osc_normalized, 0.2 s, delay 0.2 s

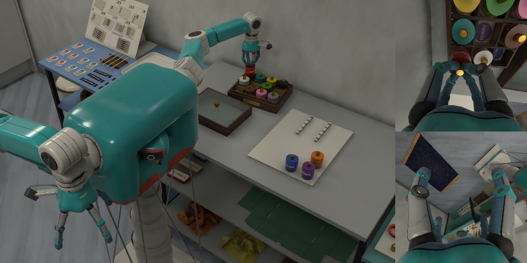R 309 -459 1306, 0 0 -100, 0 100 0, 126, tips 0 -73 123, 72 0 123, 0 72 123, -72 0 123. L -53 816 924, 1 0 -100, 83 -56 1, 10, tips 0 10 123, 12 0 123, 0 -14 123, -11 0 123. Base. Camera 916 -809 2109, -48 59 -65, 80 60 -3

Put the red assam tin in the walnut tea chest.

[0.000, 0.000, 0.000, 0.000, 0.000, 0.000, -1.00, 0.000, 0.000, 0.000, 0.000, 0.000, 0.000, 0.000, 0.000, 0.000, 0.000, 0.000, 0.000, 0.002, 0.004, -0.031, 0.011, -0.008, 0.000, 1.00, 0.000, 0.000, 0.000, 0.000, 0.000, 0.000, 0.000, 0.000, 0.000, 0.000, 0.000, 0.000, 0.000, 0.000, 0.000]
